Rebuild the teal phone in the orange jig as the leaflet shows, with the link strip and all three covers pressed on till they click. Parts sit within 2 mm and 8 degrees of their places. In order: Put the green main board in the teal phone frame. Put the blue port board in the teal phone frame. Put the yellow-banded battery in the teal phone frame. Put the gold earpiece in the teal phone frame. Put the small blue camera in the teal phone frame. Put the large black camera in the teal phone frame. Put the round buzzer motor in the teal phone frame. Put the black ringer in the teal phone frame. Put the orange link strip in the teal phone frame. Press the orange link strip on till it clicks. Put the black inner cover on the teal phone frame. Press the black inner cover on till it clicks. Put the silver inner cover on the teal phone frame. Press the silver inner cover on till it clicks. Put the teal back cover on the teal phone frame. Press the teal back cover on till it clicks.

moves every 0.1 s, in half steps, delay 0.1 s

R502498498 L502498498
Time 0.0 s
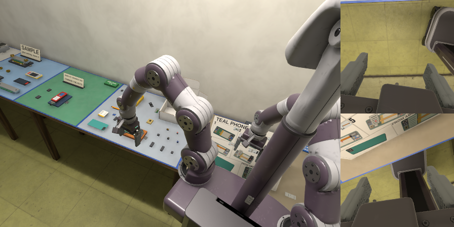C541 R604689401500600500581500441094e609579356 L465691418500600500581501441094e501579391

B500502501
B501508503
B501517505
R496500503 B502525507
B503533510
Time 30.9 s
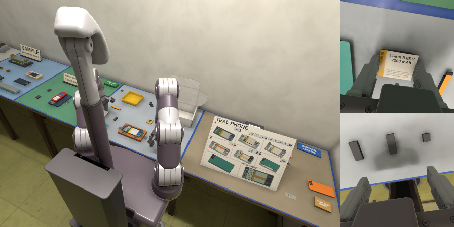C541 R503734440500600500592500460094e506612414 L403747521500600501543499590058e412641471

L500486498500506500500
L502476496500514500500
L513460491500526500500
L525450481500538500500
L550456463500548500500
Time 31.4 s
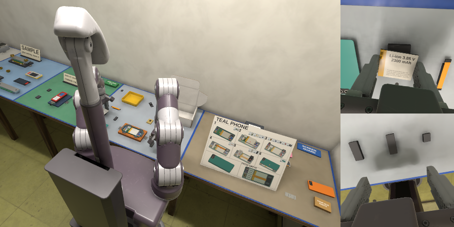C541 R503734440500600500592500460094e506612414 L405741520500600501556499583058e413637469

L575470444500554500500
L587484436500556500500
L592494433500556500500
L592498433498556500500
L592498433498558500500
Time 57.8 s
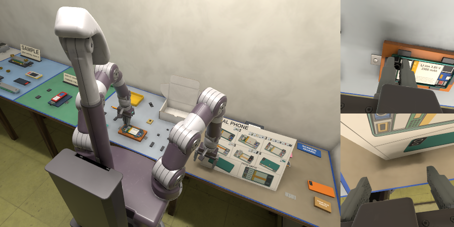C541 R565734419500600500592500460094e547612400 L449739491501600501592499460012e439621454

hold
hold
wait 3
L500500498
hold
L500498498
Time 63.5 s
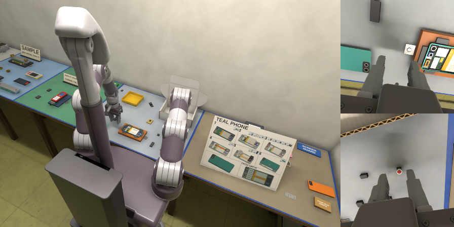C541 R530740484500600500592500460031e523636433 L431735491500600500592500460040e429618453

R506518496
R506522496
R504520496
R502514496
R500508498500498500500
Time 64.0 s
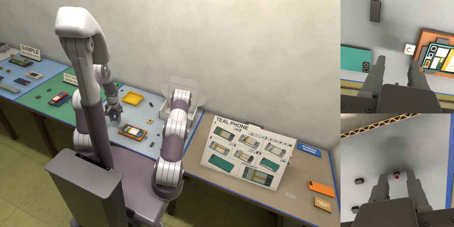C541 R531745484500600500592500460031e524639434 L431735491500600500592500460040e429618453

hold
hold
R500498498500500500477
hold
hold
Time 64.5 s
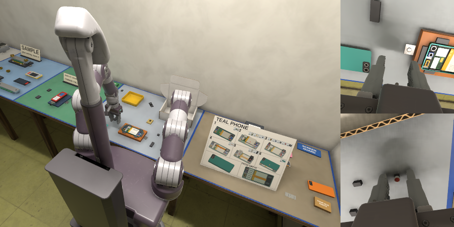C541 R531746484500600500592500461026e524640435 L431735491500600500592500460040e429618453

hold
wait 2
R500488498
R498476496
R484462493
R464454490
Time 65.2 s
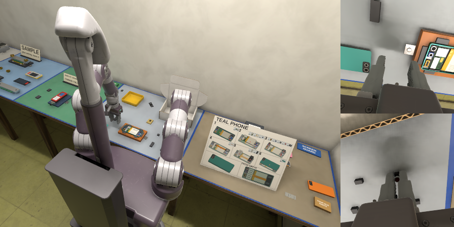C541 R531744484500600500592500461009e523638434 L431735491500600500592500460040e429618453

R433462485
R403478479
R389488476
R387496474
R387500474
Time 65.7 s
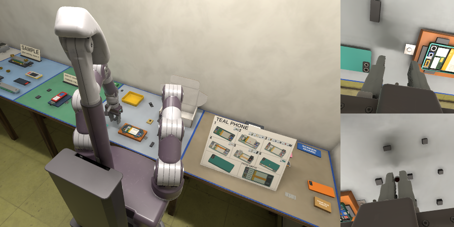C541 R510736480501600500592499461009e511629430 L431735491500600500592500460040e429618453

R385500474
R387498474
R393500476
R411502479
R433502485
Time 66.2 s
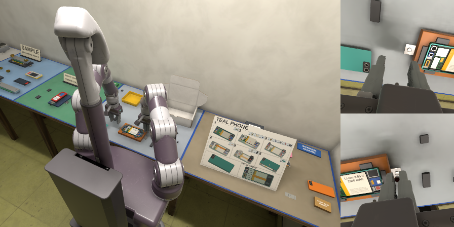C541 R479736473501600500592499461009e493628427 L431735491500600500592500460040e429618453

R458504490
R478506493
R490504495
hold
hold
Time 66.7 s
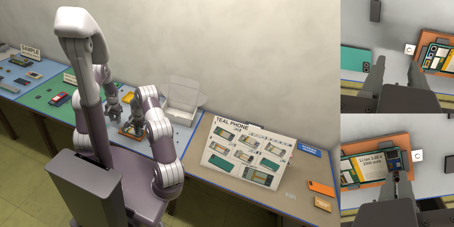C541 R469737471501600500592499461009e487630426 L431735491500600500592500460040e429618453

hold
R500506498
R498514496
R498516496
R500514498
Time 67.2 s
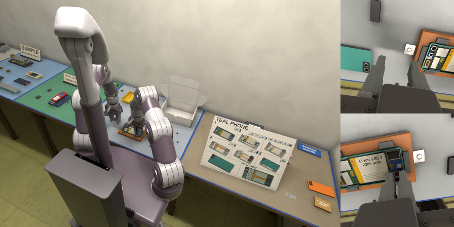C541 R468740471500600500592500461009e486631426 L431735491500600500592500460040e429618453

R500508498
R500504498
hold
hold
hold
R502498498500502500505
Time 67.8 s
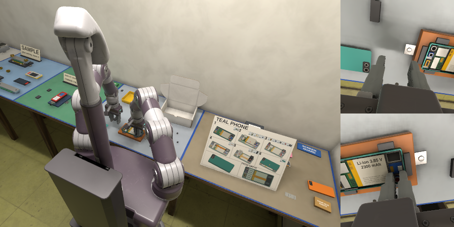C541 R468742471500600500592500461009e486633427 L431735491500600500592500460040e429618453

hold
hold
hold
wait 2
R500492498502500500509 L500488498
R500486498502500500521 L500478498
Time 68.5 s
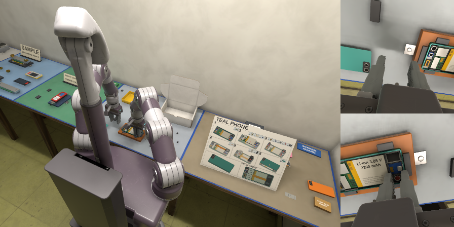C541 R468742471500600500592500460016e486633427 L431734491500600500592500460040e429618453

R500478496 L500462496
R502474496500500500505 L502448496
R502478496 L502444496
R502484498 L500448498
R500492498 L500462498
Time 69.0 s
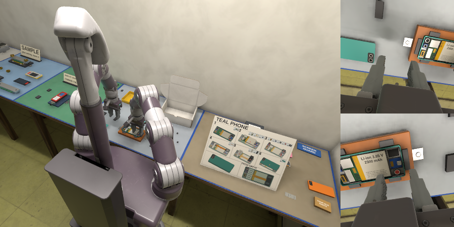C541 R468736471500600501592500460040e487629425 L431722491500600500592500460040e428611447

L500478498
L502488500
hold
hold
L500498496
hold
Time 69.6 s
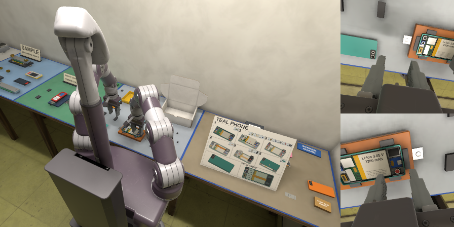C541 R468736471500600500592500460040e487629425 L431718491500600500592500460040e428608444

B501503500
B502509500
B504516500
B506522500
B508527500
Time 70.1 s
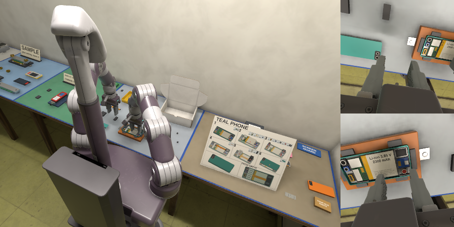C541 R464736474500600501592500460040e484629427 L427718494500600500592500460040e425609446

B509533500
B510539500
B512544500
B513548500
B514552500
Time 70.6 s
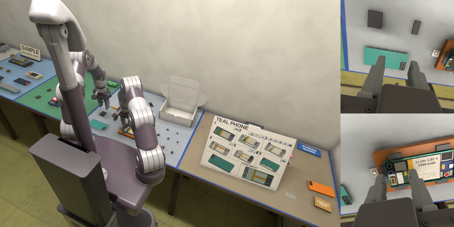C541 R447736488500600501592500460040e468629440 L410718508500600500592500460040e409608459

B515557500
B516560501
B517563501
B518565500
B518567500
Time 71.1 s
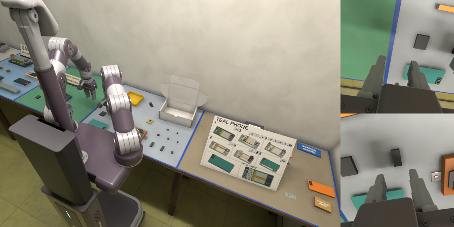C541 R420736509500600501592500460040e442629461 L383718529500600500592500460040e383608480

B518568500
B519569500
B519569500
B518567500
B518566500
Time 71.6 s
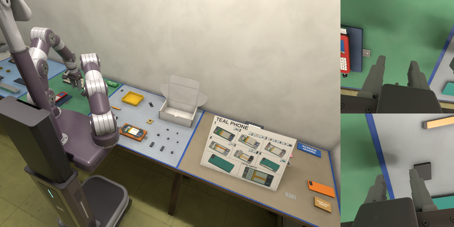C541 R389736534500600500592500460040e411629486 L352718555500600500592500460040e353608505

B517565500
B517563500
B516560500
B515556501
B514552501
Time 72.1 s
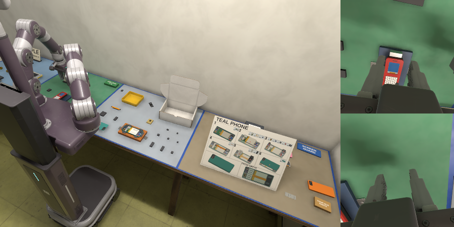C541 R361736557500600500592500460040e382629509 L324718578500600500592500460040e324608528

B513548500
B512544500
B510538500
B509533500
B508527500
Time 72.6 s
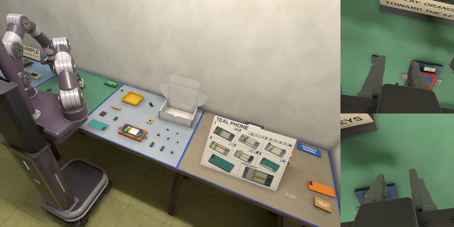C541 R341736573500600500592500460040e362629526 L304718593500600500592500460040e303608544

B506521500
B504515500
B502509500
hold
hold
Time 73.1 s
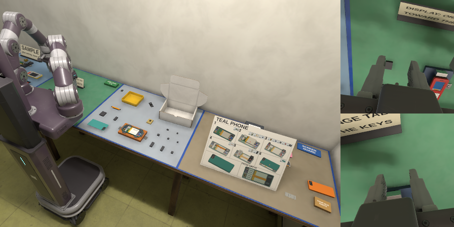C541 R334736579500600500592500460040e353629533 L297718599500600500592500460040e294608551

hold
hold
hold
R510498497500506500500
R524498493500512500500
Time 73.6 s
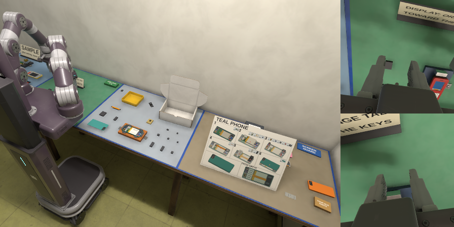C541 R334736579500600500592500460040e353629533 L297718599500600500592500460040e294608552

R544498492500522500500
R563498489500532500500
R585498489500540500500
R603498490500544500500
R610500494500546500500
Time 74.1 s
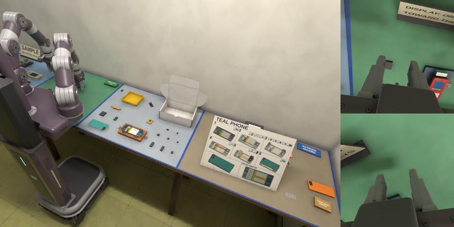C541 R351736577500600500576500435040e361625533 L297718599500600500592500460040e294608552

R614498502500548500500
R614498512500548498500
R613500520500546498500
R611498526500546498500
R610498532500548498500
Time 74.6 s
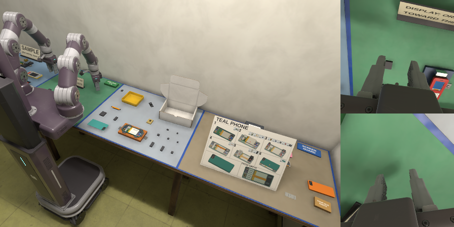C541 R382736580499600500540500408040e379625535 L297718599500600500592500460040e294608551

R610498532500548498500
R608498532500548498500
R606502534500548500500
R600508532502546500500
R581516524502542498500
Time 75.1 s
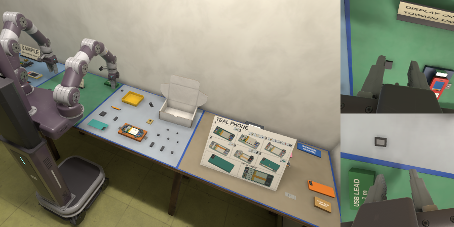C541 R412736590499600499495499400040e396633538 L297718599500600500592500460040e294608551

R557522517500536498503
R530524510500526498500
R510518503502514498500
R502510498502506498500
R500502498
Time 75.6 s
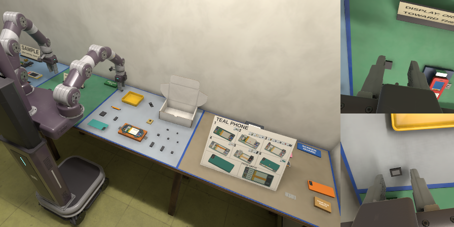C541 R422742593500600500470500405043e404643540 L297718599500600500592500460040e294608551

R498498500500500500500
hold
R500498498
hold
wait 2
R500508500
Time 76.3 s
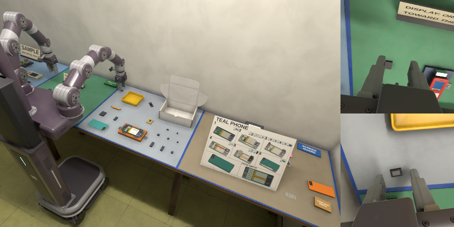C541 R422742593500600500470500405043e404643541 L297718599500600500592500460040e294608551

R500518502
R500522502
R500522500500498500500
R500514498
R500508498
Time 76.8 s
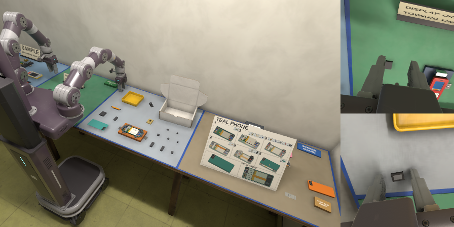C541 R422747594500600500470500405043e404647542 L297718599500600500592500460040e294608551

R500502498
hold
hold
R500498498500500500475
hold
